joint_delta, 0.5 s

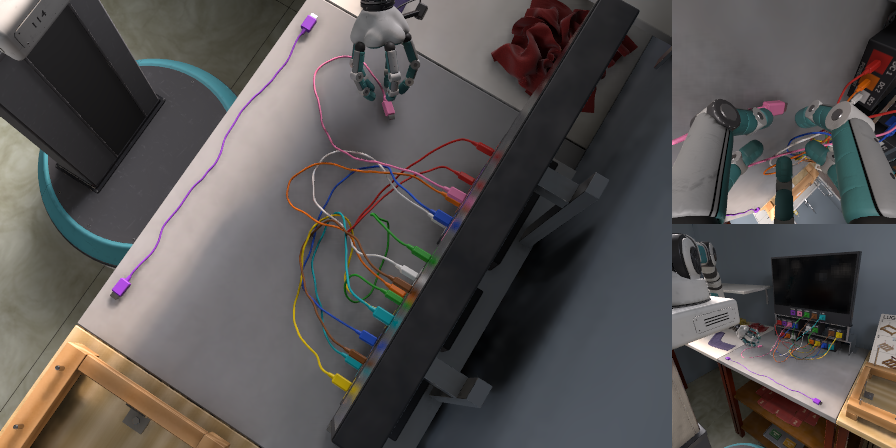R joints -47 78 80 115 -52 -3, 547 260 57, 47 -54 -70, 9 -75 65, 46, tips 0 -31 147, 29 -9 147, 18 25 147, -18 25 147, -29 -9 147. Torso joints 875. Base. Camera 748 -245 1274, -11 19 -98, 85 53 1

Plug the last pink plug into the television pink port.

R522559398544461390501t500500500i500500500m500500500r500500500l500500500
